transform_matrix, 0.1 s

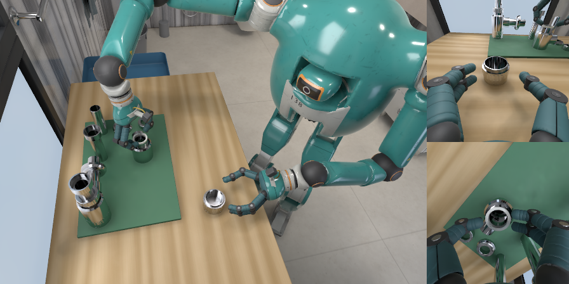R 497 -377 855, -6 18 -98, 100 6 -5, 44, tips 0 -32 130, 12 28 131, -12 29 131. L 473 -69 811, 65 -71 -26, -74 -67 -1, 75, tips 0 47 145, 12 -46 146, -12 -46 146. Base. Camera 853 57 1508, -56 -30 -77, -55 83 7
right matrix: -0.051 0.997 -0.062 0.497 0.982 0.062 0.177 -0.377 0.180 -0.052 -0.982 0.855; gripper: 0.044; thumb: 0.000 -0.032 0.130; index: 0.012 0.028 0.131; middle: -0.012 0.029 0.131
left matrix: 0.172 -0.738 0.653 0.473 -0.196 -0.675 -0.711 -0.069 0.965 -0.006 -0.261 0.811; gripper: 0.075; thumb: 0.000 0.047 0.145; index: 0.012 -0.046 0.146; middle: -0.012 -0.046 0.146
base: 0.000 0.000 0.000

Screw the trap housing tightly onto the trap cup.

right matrix: -0.051 0.997 -0.062 0.497 0.982 0.061 0.177 -0.377 0.180 -0.052 -0.982 0.855; gripper: 0.048; thumb: 0.000 -0.033 0.130; index: 0.012 0.032 0.131; middle: -0.012 0.031 0.131
left gripper: 0.076; thumb: 0.000 0.047 0.146
